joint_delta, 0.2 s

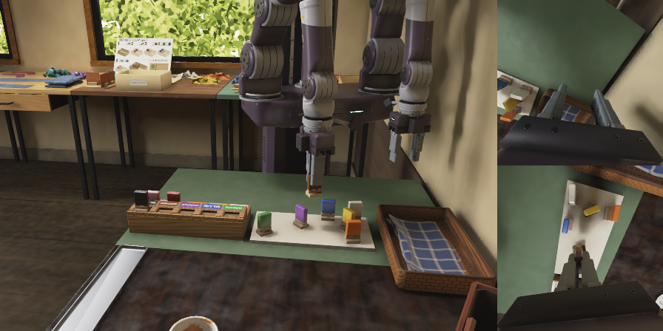R joints -11 29 13 126 0 10 97, 356 -128 140, 1 0 -100, 100 7 1, 12. L joints -8 -2 50 122 0 11 5, 276 161 146, 0 0 -100, 5 100 0, 50. Torso joints 670. Base. Camera 1214 -479 525, -91 20 -36, 21 98 0

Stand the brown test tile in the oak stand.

R582478506524512497437497 L500500500500498500502500 B500500500
